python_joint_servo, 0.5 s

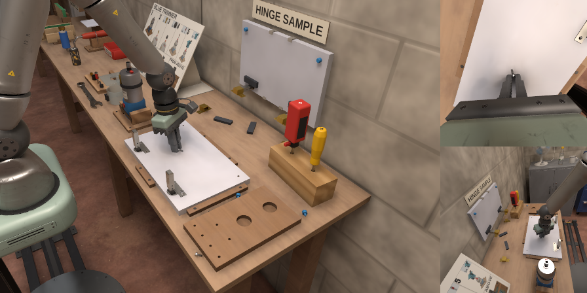R joints -5 21 -6 128 -10 27 67, 448 -30 31, 7 -12 -99, -86 -51 0, 8. Torso joints 450. Camera 90 -778 624, 46 67 -58, 83 -56 1
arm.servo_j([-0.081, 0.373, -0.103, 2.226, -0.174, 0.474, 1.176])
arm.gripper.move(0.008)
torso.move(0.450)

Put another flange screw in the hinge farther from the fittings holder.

arm.servo_j([-0.071, 0.344, -0.092, 2.219, -0.160, 0.515, 1.159])
arm.gripper.move(0.000)
